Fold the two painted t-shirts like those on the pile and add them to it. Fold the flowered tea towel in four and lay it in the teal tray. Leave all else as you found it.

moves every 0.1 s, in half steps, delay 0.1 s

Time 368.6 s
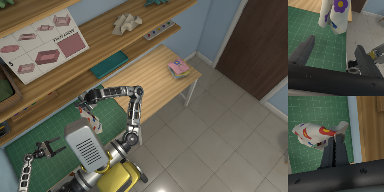C560 R392759384439579508439447559002e480755406 L349814341570538560565500424077e322797237

hold
hold
hold
hold
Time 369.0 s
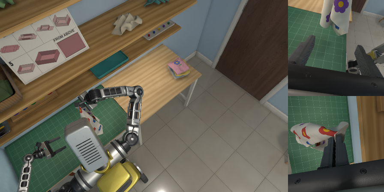C560 R392759384439579508439447559002e480755406 L349814341570538560565500424077e322797237

hold
hold
hold
hold
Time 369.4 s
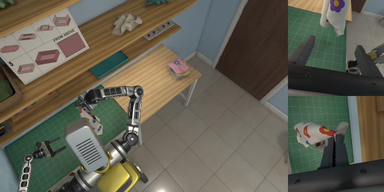C560 R392759384439579508439447559002e480755406 L349814341570538560565500424077e322797237

hold
hold
hold
hold
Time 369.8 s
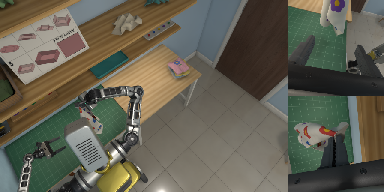C560 R392759384439579508439447559002e480755406 L349814341570538560565500424077e322797237

hold
hold
hold
hold
